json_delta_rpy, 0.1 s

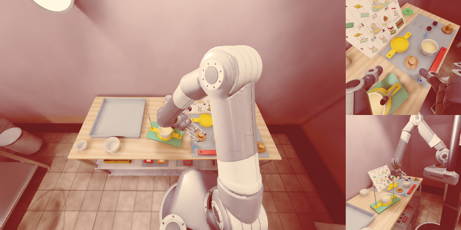R 470 227 239, 51 -38 -77, -61 -80 -1, 95, tips 0 -66 176, 30 122 159, 0 52 178, -30 125 157. Base. Head 19 55. Camera 8 181 980, 54 19 -82, 33 -94 0

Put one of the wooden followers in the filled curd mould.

{"arm": {"position": {"x": 6.4, "y": -23.0, "z": 0.6}, "grip": 0.53, "thumb": {"thumb_x": 0.0, "thumb_y": 2.3, "thumb_z": 0.0}, "middle": {"middle_x": 0.0, "middle_y": 4.0, "middle_z": 0.0}}}
